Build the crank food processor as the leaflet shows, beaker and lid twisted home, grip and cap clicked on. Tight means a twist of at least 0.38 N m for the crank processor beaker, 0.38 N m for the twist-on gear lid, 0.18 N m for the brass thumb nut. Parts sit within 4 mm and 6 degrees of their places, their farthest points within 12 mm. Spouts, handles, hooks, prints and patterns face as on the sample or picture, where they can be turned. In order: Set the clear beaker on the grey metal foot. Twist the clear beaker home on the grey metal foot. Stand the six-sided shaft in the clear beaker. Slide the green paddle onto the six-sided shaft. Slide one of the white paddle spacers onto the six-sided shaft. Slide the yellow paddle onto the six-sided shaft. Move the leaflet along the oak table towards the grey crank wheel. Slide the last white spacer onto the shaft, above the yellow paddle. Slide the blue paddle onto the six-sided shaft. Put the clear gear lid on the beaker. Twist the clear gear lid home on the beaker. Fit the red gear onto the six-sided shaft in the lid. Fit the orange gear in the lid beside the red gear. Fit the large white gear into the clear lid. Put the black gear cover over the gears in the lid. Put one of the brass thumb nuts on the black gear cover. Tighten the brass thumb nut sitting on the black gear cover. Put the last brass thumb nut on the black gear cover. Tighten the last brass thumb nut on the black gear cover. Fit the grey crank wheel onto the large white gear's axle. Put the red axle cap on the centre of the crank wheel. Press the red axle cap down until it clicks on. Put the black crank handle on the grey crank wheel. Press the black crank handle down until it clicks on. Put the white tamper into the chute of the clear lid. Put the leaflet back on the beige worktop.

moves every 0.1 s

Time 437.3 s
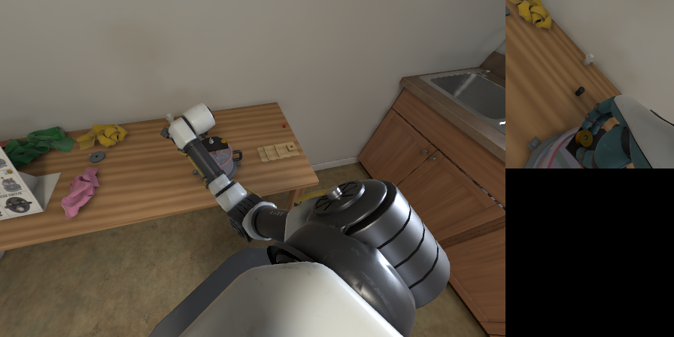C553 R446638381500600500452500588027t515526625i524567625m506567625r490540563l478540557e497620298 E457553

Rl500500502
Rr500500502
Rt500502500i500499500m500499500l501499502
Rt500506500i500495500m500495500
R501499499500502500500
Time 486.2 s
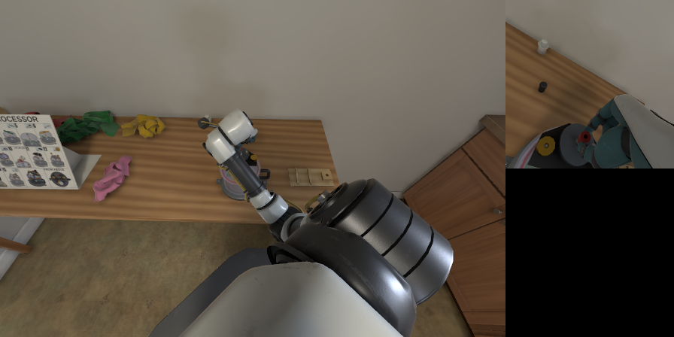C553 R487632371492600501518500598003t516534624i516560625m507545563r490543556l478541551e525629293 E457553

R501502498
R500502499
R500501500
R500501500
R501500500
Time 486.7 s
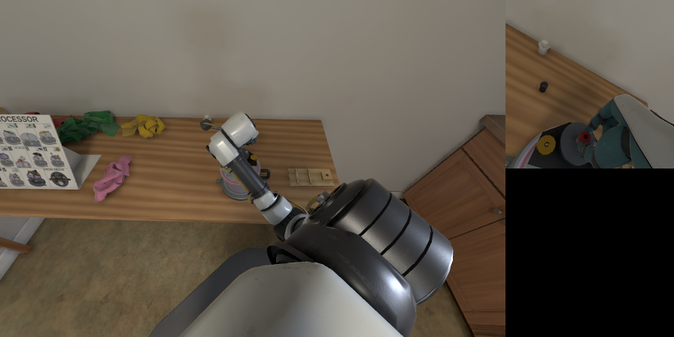C553 R488633371491600501518500598003t516534624i516560625m507545563r490543556l478541551e528630293 E457553

R501500499
R501500499
R500501499
R499501499
R498502499
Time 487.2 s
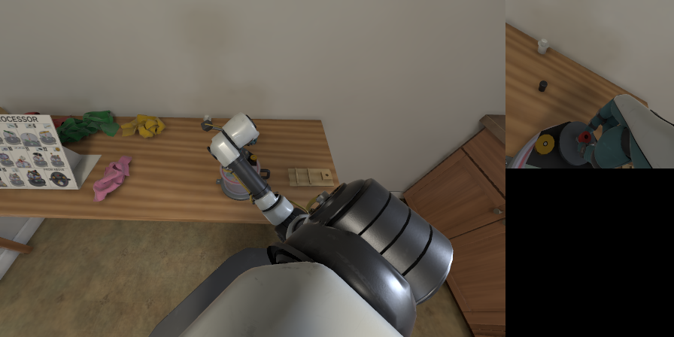C553 R488634371491600502518500598003t516534624i516560625m507545563r490543556l478541551e529630293 E457553

R498504499
R498505499
R499499500
R499498499
hold
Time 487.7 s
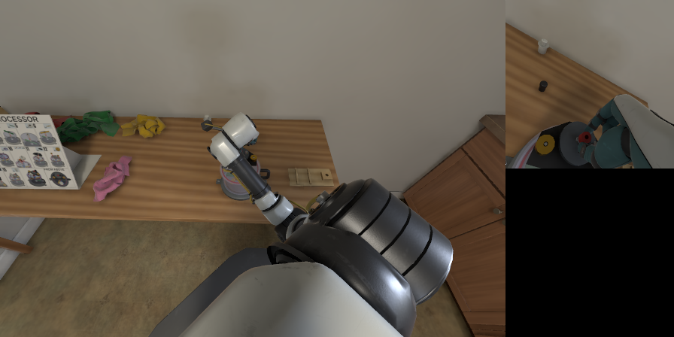C553 R488634371491600502518500598004t516534624i516560625m507545563r490543556l478541551e529630293 E457553

hold
hold
hold
hold
R499501499
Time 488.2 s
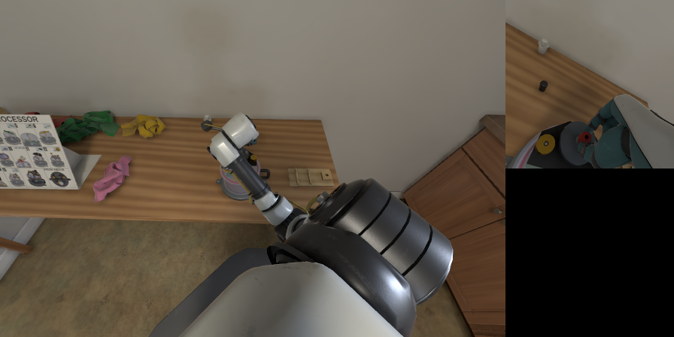C553 R488634371491600502518500598004t516534624i516560625m507545563r490543556l478541551e529630293 E457553

R499502499501501500500
R499504499
R499505499
R499505499500500500500
hold
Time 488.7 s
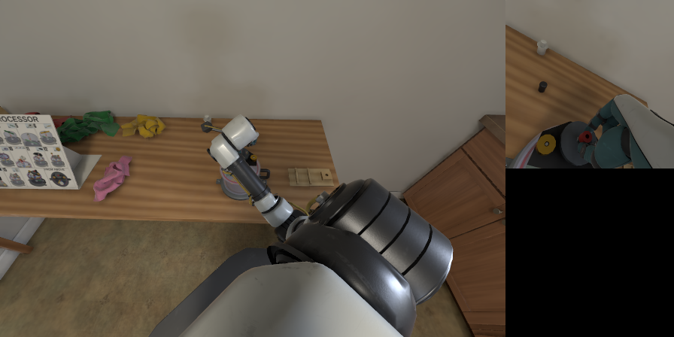C553 R488635372491600503518499598004t516534624i516560625m507545563r490543556l478541551e529630292 E457553

R499499500500500500500
hold
hold
hold
hold
hold
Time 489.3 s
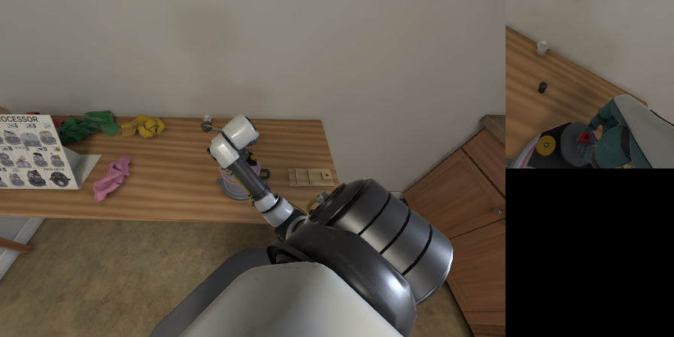C553 R488634371490599503518498598004t516534624i516560625m507545563r490543556l478541551e529630292 E457553

R500494498498500500500
R500489498
R500489499499499499500t501509498i501491497
R499494499
R499498499500500500500
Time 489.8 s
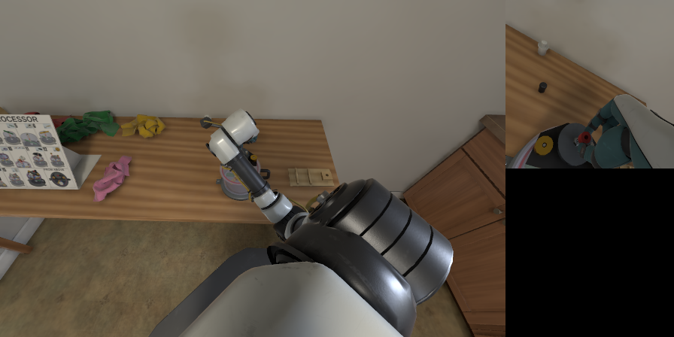C553 R488632371491600501518500598004t516533624i516560625m507545563r490543556l478541551e528629294 E457553

hold
hold
R495493500500497497500
R489490502500494494500
R483493504500491491500
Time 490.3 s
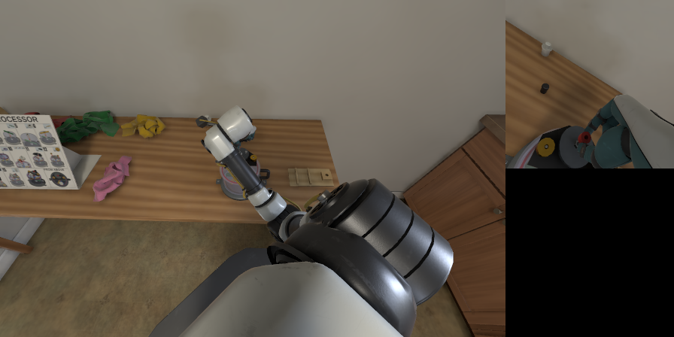C553 R485630372496600501513500599004t516533624i516560625m507545563r490543556l478541551e524629295 E457553

R479499505500488489500
R478503506500486487500
R478504506500486487500
R479504505500487487500
R479505505501487487500
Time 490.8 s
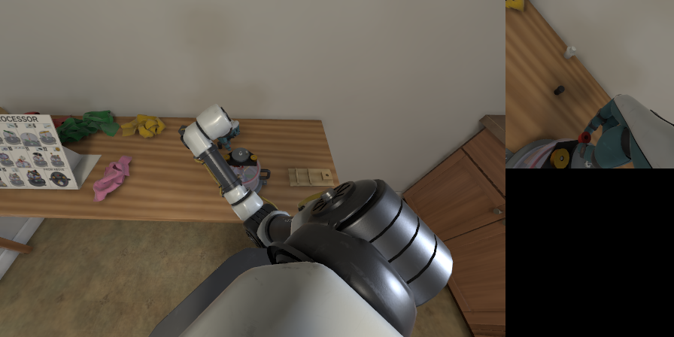C553 R476632375518598502489500599004t516533624i516560625m507545563r490543556l478541551e508626294 E457553

R479508504502486488500
R478511504503486488500
R478513504504487488500
R478514504505487488500t501511497i501490497
R478516503505486488500
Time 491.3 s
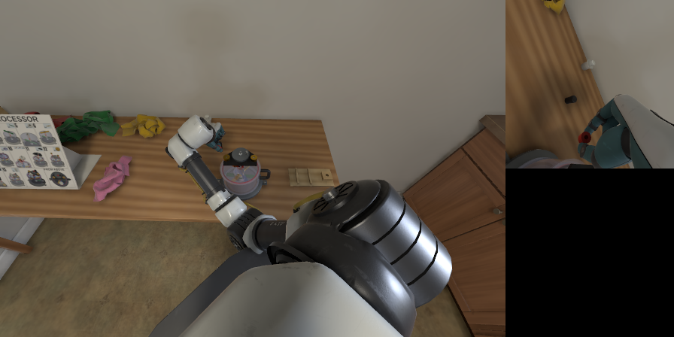C553 R465638378538591514465500594004t516534624i516560625m507545563r490543556l478541551e498624290 E457553

R479517504505486489500
R479517504505486489500
R480517504505487489500i502489496
R480518503506487489500t501511497
R480518503508487490500
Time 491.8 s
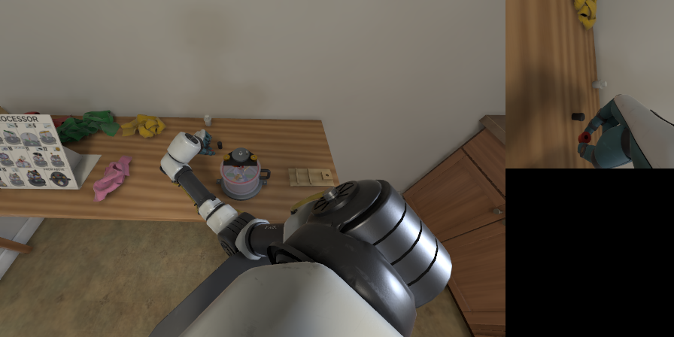C553 R455648382550580533444501583004t516533625i516559625m507545563r490543556l478541551e493623286 E457553

R480519502509486491500
R481519503509486491500
R481519503509487491500
R481519503509487491500
R483520502509486491500
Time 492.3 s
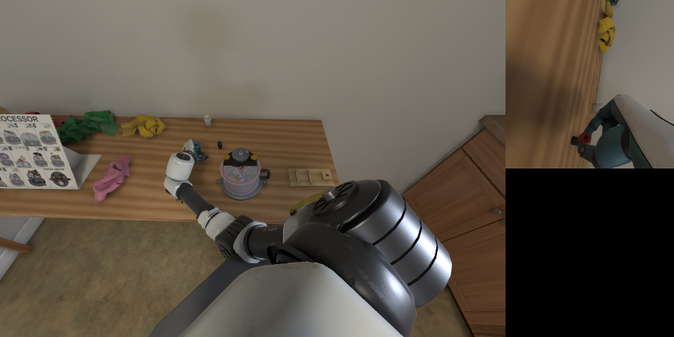C553 R445658385551564557426500567004t516533625i516559625m507545563r490543556l478541551e492623284 E457553

R485522502508487492500
R490524501505492495500
R494522500
R498514499500499500500
R500505499
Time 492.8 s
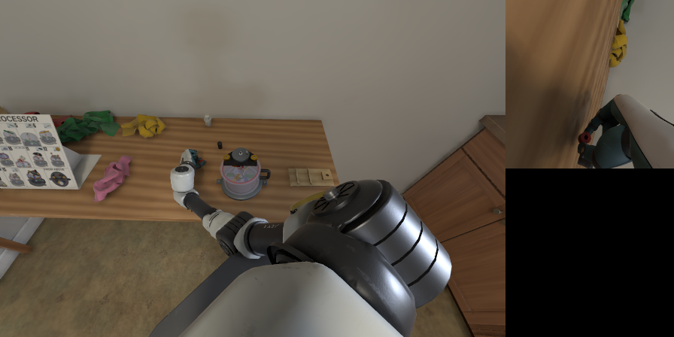C553 R441668386549558565420501560004t516533625i516559625m507545563r490543556l478541551e492622286 E457553

hold
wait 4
R501498499
hold
hold
hold
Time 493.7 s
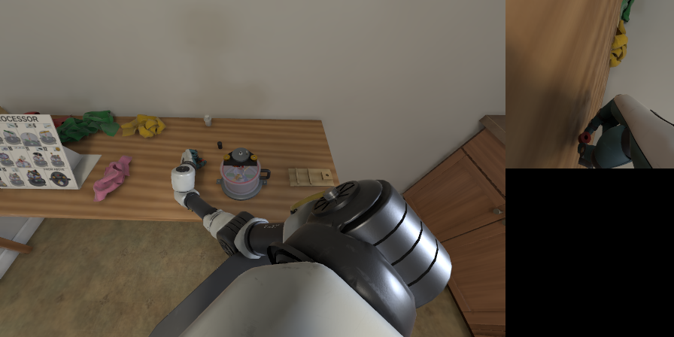C553 R442668386549558565420501559004t516533625i516559625m507545563r490543556l478541551e492622286 E457553

Rt500510497i501491498
R500499499t500509497i501493498
R500501499t500508498
R500501499t501507498i501493498m500500501
R500501499r500500501
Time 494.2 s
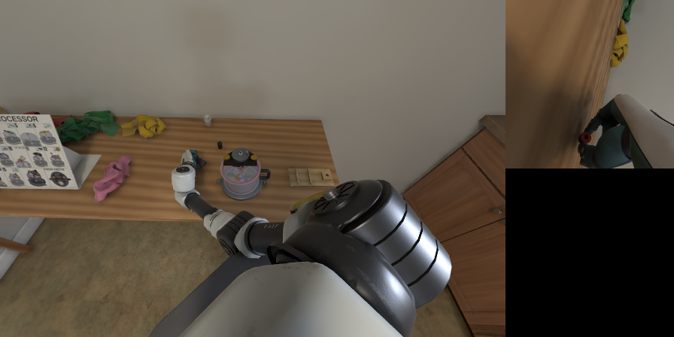C553 R442669386549558565420501559004t515534624i516560625m507545563r490543556l478541551e493622287 E457553

R500500499t501506498i501494498l500500501
R500501499m500500501
R500501499m500500502r500499501
Rl501500501
hold
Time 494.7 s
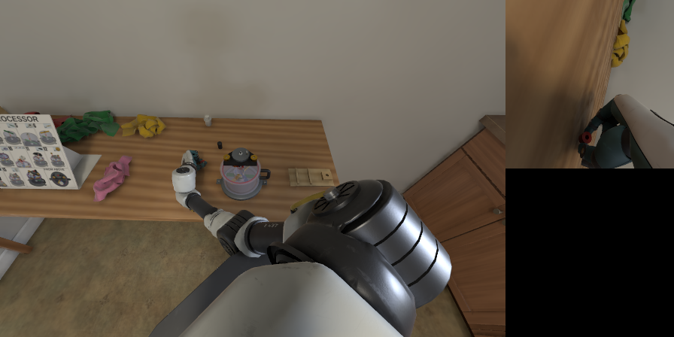C553 R442670386549558565420501559004t515533624i516560625m507545565r490542558l478541552e492622287 E457553

Rt501506499r500500501
Rt501504499i500496499m500499501l500499501
Rm500499502r500500502
R499499498t501505499l500499501
R499499497m500500502l501500501
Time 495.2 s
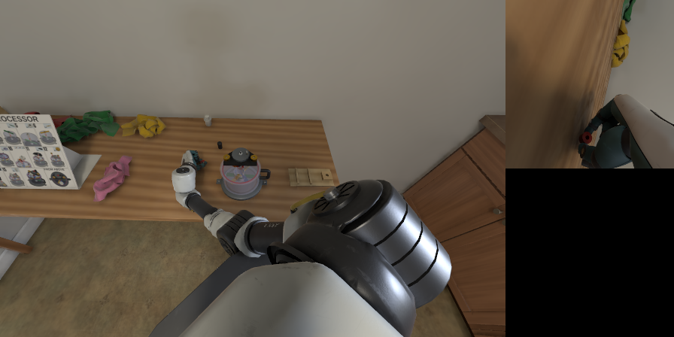C553 R441670386549558565420501559004t515533624i515561625m507544567r490542560l478540554e492622287 E457553

R498499496
R498499496
R498499496
R498499496i501495499
Rt502506498i501494498
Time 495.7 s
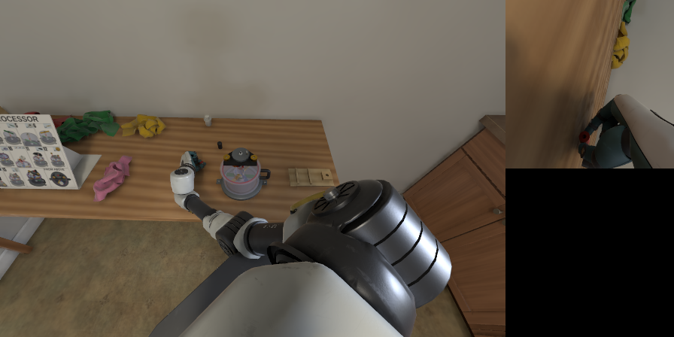C553 R440670385549558565420501559004t515533624i516561626m507544568r490542560l479540554e492622287 E457553

R499498498m500500499
Rr500500499
Rl500500499
hold
hold
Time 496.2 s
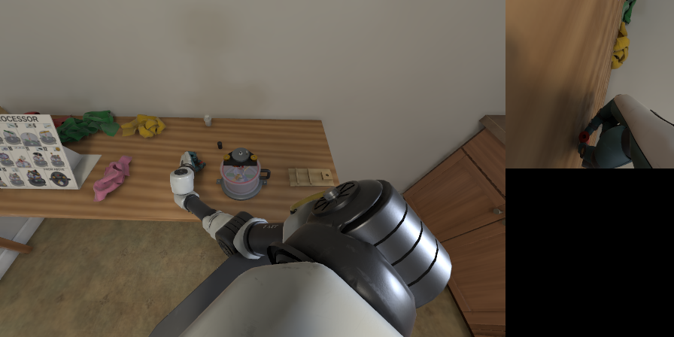C553 R440670384549558565420501559004t515533624i516560625m507544567r490542559l479540553e492622286 E457553

R500498498501500501500t501503499i500497499
Rt499500500i500501500l500500501
Rt500498500i500502500
Rt500496500i500504500
R501497500498501502500
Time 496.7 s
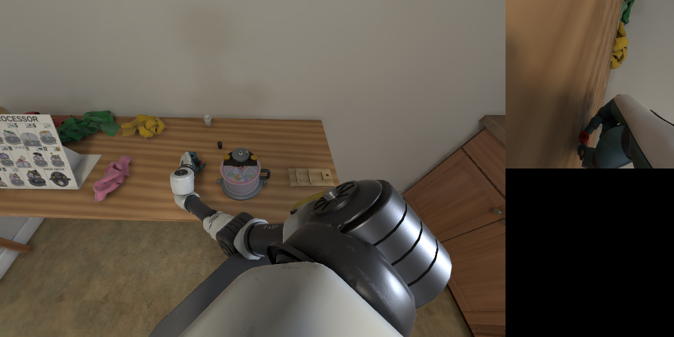C553 R440670384548558565420500560008t515530624i516563625m507544567r490542559l478540554e492622286 E457553

R501496500495501504500t500497500m500500501r500500501
R501494501491500507500m500499503r500500502l501499502
R501494500487500510500i500501500m500498504r500500503l501498503
R501494500486500511500t500499500m500499504r499500503
R501495501486500511500l500500502
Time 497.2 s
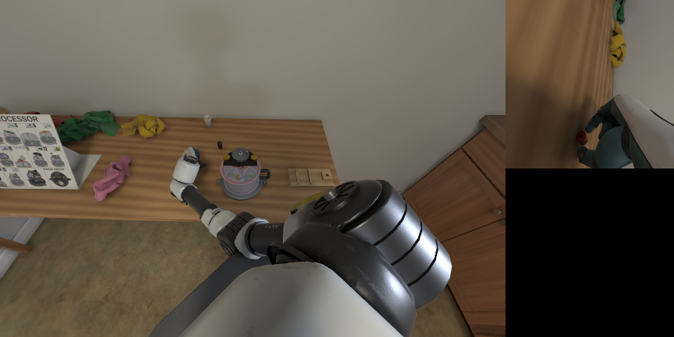C553 R441669385539576552420500560011t515528624i516566625m507542571r490542563l479539557e493623286 E457553

R501496501486500511500m500500502r500500502l500500502
R501496501486500511500m499501502r500500502
R501496501485500511500l500500502
R502496501485500511500r500499501
R501496501486500511500i499500500m500501501r500499501
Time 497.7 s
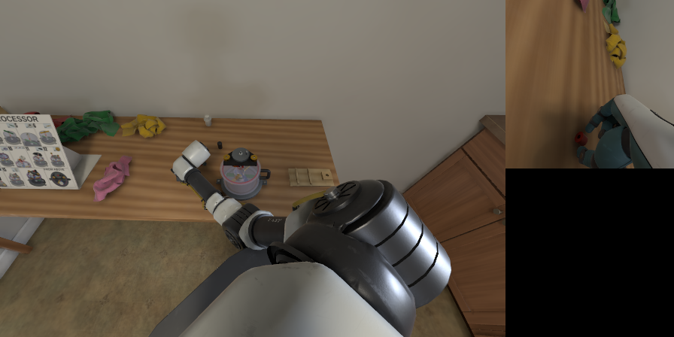C553 R441669385522593530420500560012t515528624i516566625m506543573r490541565l478539560e495622292 E457553

R502497500486500511500
R502497501486500511500r500499501
R502497501485500511500
R501497502485500511500
R502498501485500511500
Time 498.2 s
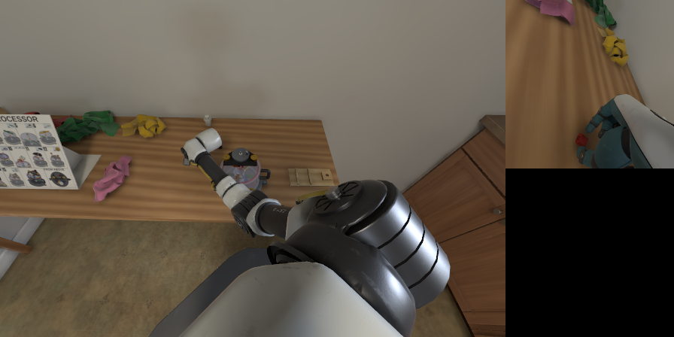C553 R441669385504600505420500560012t515528624i515566625m506544574r490540566l478539560e500620301 E457553

R502499501486500511500
R502499501486500511500
R502499501486500511500
R502499501486500511500
R502499501485500511500
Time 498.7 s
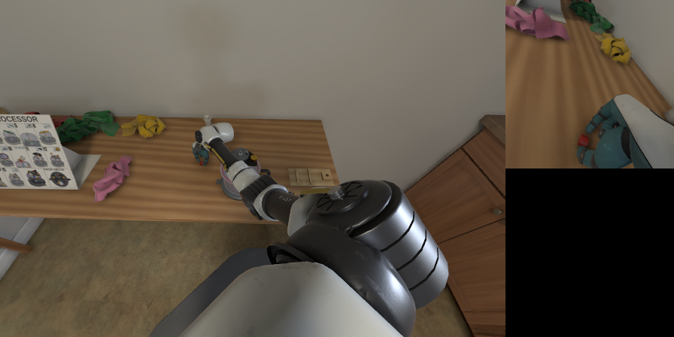C553 R441669385485597480420500560012t515528624i515566625m506544574r490540566l478539560e506616311 E457553

R502500501486500511500
R501500501489500509500
R501500500492500507500
hold
R500498499498500501500
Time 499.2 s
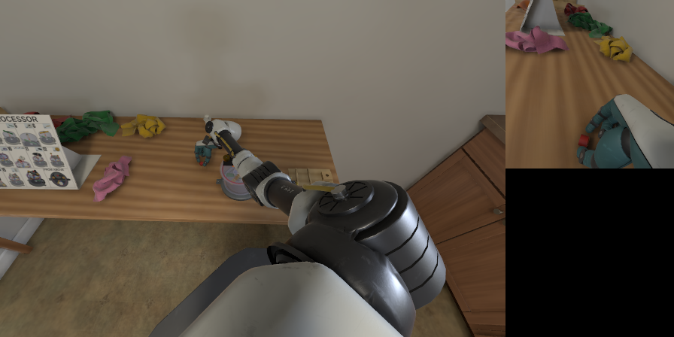C553 R441670385474590465420499560012t515528624i515566625m506544574r490540566l478539560e507610318 E457553

R500498498
hold
hold
R500499498
R500500498
R500500498
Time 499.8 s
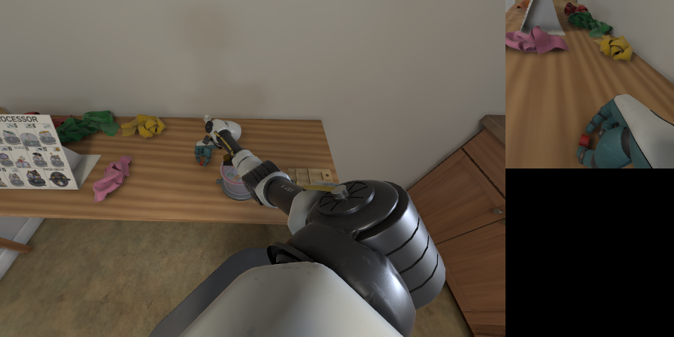C553 R441670385474590465420500560012t515528624i515566625m506544574r490540566l478539560e507610318 E457553

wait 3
R500499498
hold
R500499497
hold
hold
Rt500499501
hold
Rt500504500i500495500
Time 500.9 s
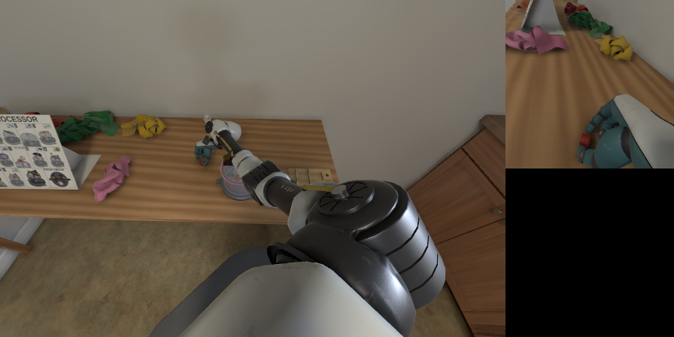C553 R441670385474590465420500560012t515528625i515566625m506544574r490540566l478539560e507610318 E457553

Rt500505500
Rt500505500i501495500
Rt500505500i501495500
Rt500506500i501495500
Rt500503499i500499499
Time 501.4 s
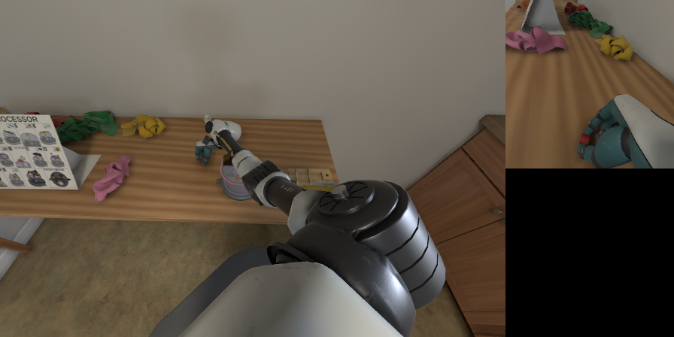C553 R441670385474590465420500560005t516532625i516560626m506544574r490540566l478539560e507610318 E457553

Rt500507498i501495498m500500499r500500499l500500499
Rt500510496i501492497m500500497r500500497l501500497
hold
Ri501491497m500500497r500500497l501501497
Rm500500497r500500497l501501497
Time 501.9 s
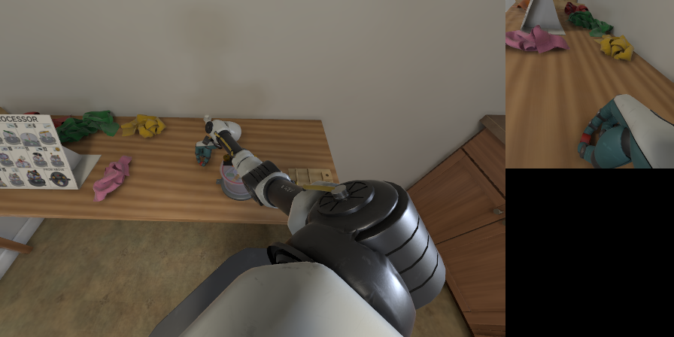C553 R441670385474590464420500560003t516534624i516560625m506544571r490540563l479539556e507610318 E457553

Rm500500497
Rt499507498i501493498m500500497r500500497l500500498
R500498499501500500500t499504499i500496499m500500497l500500498
R500496499r500501499l500501499
R500494498502500499500m500500499r500502500
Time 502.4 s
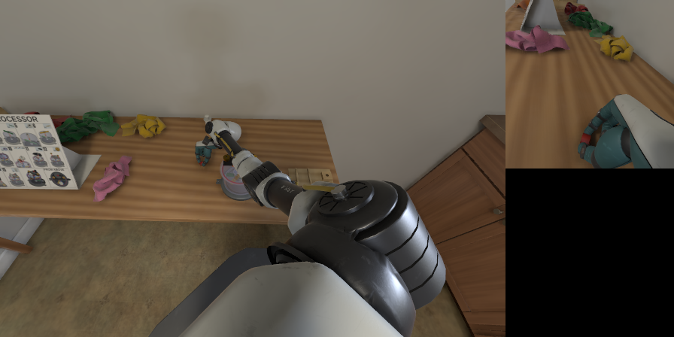C553 R441670385474590465420500560004t515533624i516560625m506544567r490540559l479540553e507610318 E457553

R500493498505500497500i501495499m500500501l500500501
R499494497508500494500
R498494497511500492500
R497495496513500490500
R497495496515500489500
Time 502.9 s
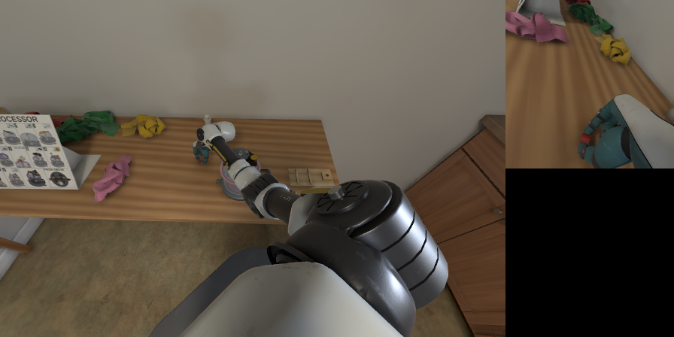C553 R441668385486597482420500560004t515533624i516560626m506544568r490542560l478540554e507615312 E457553

R497496495516500488500
R498497496516500488500
R498498496516500488500
R498498496516500488500
R497498495516500488500
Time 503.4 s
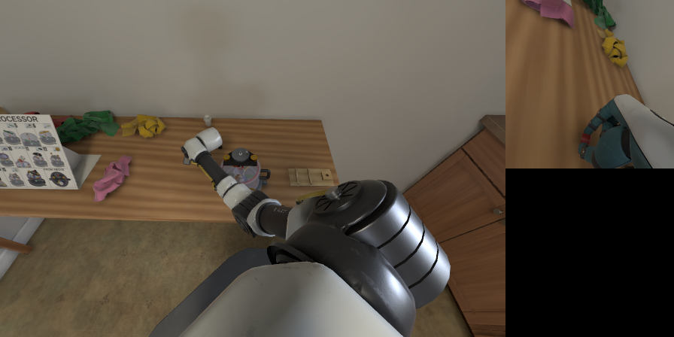C553 R441668385507599510420500560004t515533624i516560626m506544568r490542560l478540554e501620301 E457553

R497498496516500488500
R498499496516500488500
R498499496516501488500
R498500496516501488500t501504499r500500501
R498501496516500488500
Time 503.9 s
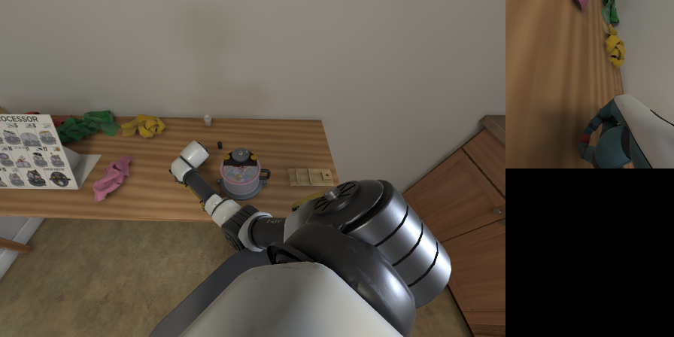C553 R440668384527589536420499560004t515533624i516560626m506544568r490542560l478540554e495622291 E457553

R499501496516500487500
R499501496516500487500
R498501497516500488500
R498502497516500488500
R499502497516500488500
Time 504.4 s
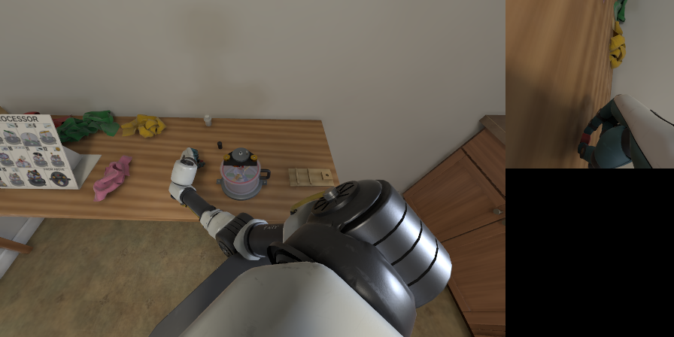C553 R440669384544569558420500560004t516533624i516560626m506544568r490542561l478540554e492623286 E457553

R499502497513499490500
R499501497510499493500
R499500498
R500499499502500499500
hold
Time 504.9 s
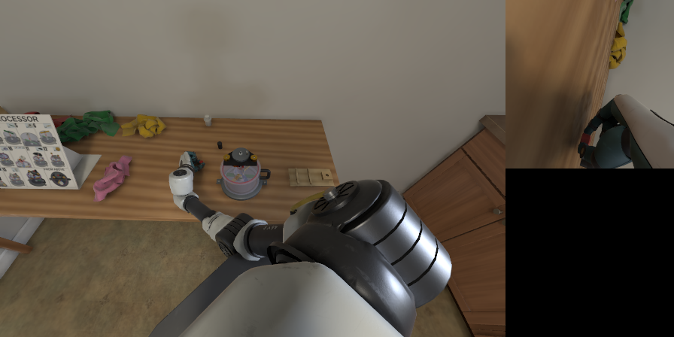C553 R440669384549557566420500560004t516533624i516560626m506544568r490542561l479540554e492623285 E457553

hold
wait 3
R500499499
R500500499
R500501499
hold
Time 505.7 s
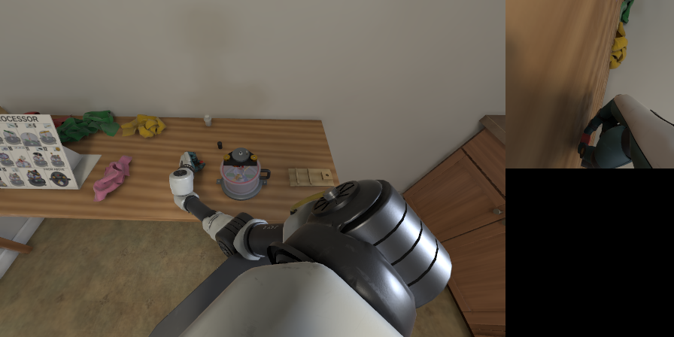C553 R440670384549558566420500560004t516533624i516560626m506544568r490542561l479540554e492622286 E457553

R500500499
R500500499
R500500498
hold
hold
Rt500502500i500497499
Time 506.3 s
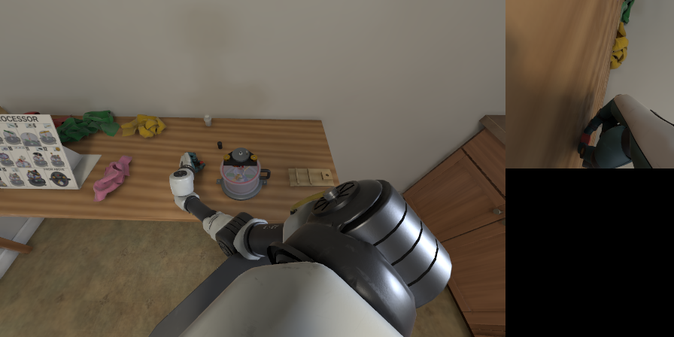C553 R440671384549557566420500560004t516533624i516560626m506544568r490542561l479540554e492622286 E457553

Rt499500500i500499500
Rt500498500i500502500
Rt500496500i500505500
Rt500493500i499509500m500500502r500500501l500500501
Ri499507500r500499503l500500502
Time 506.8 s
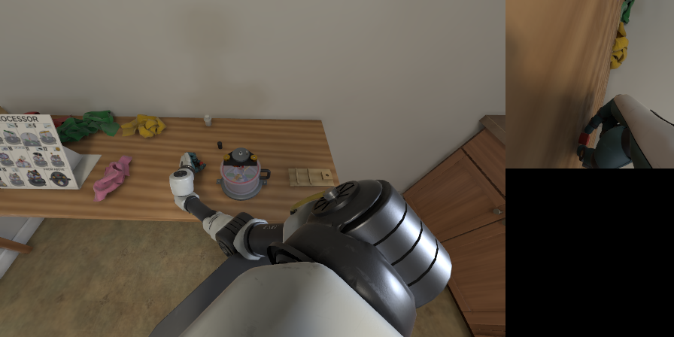C553 R440671384549557566420500560011t515528624i516565626m506544568r490542561l478540555e492622286 E457553

Rt500497500m500500502r500498503
Rm500500502r500499503l500500502
Rm500500502
Ri500499500m500500502r500500502l500500502
Ri500499500m500500502
R500498499m500500502
R500497499499501501500l501499501
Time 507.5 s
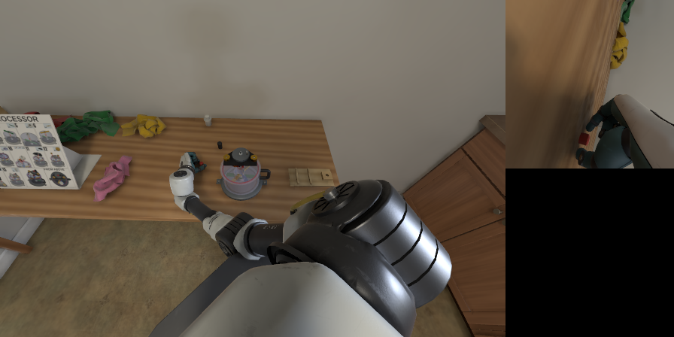C553 R440671384549558565420500560016t515525624i515569626m507544573r490540566l478540558e492622286 E457553

R500495500497502504500m500500502l501499501
R500492500495504507500
R501491500492506510500
R501491501490507513500
R500491501489508513500
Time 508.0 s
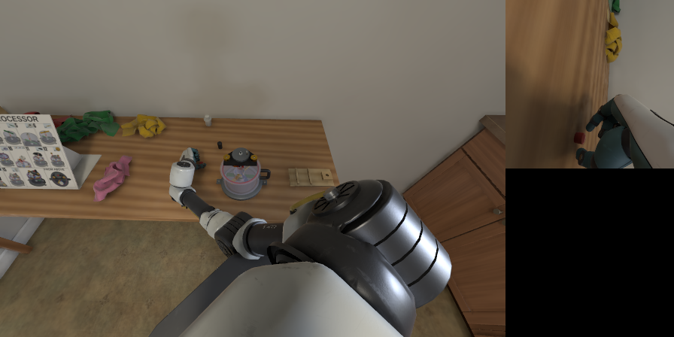C553 R440668384543573553426495567016t515525624i515569626m507544574r490540566l479539559e491622286 E457553

R501492501489508513500
R501492501490508513500
R502493501490507513500
R502492501489507513500
R502493501489508513500
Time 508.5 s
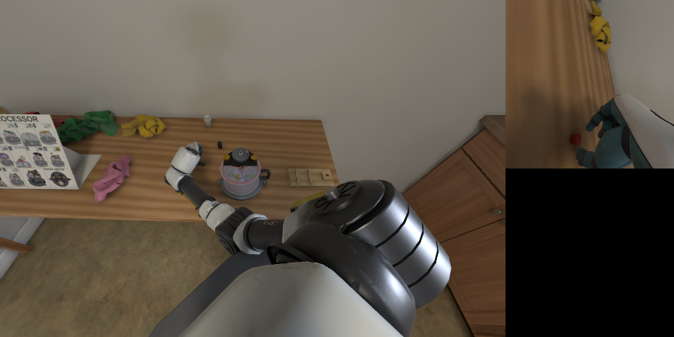C553 R441666384530590531437494578016t515525624i515569626m507544574r490540566l479539559e492621289 E457553

R501493501489508513500
R501494501490508513500
R502493501490507513500
R502494500489507513500
R503495501489507513500
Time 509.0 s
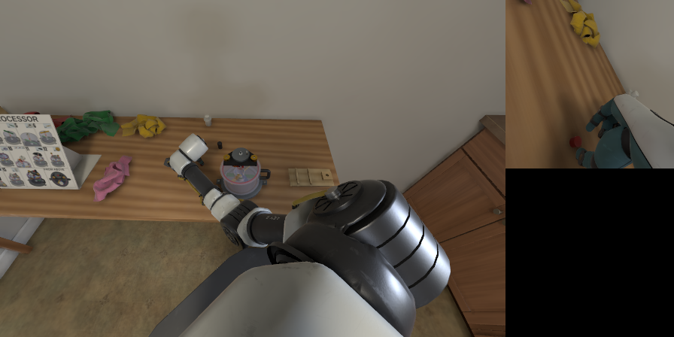C553 R440664384511599510449497586016t515525624i515569626m507544574r490540566l479539559e494621294 E457553

R502495501490507511500
R502496500493506509500
R500497499495504506500
hold
R500497499
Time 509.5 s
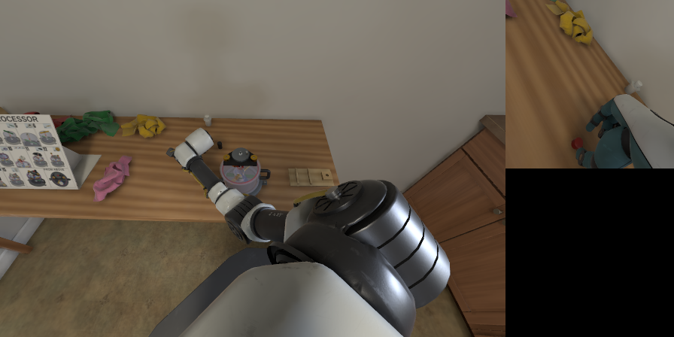C553 R441664384500600500456500590016t515525624i515569626m507544574r490540566l479539559e497620297 E457553

hold
hold
R501507499
R501515499
R501517498500499500500
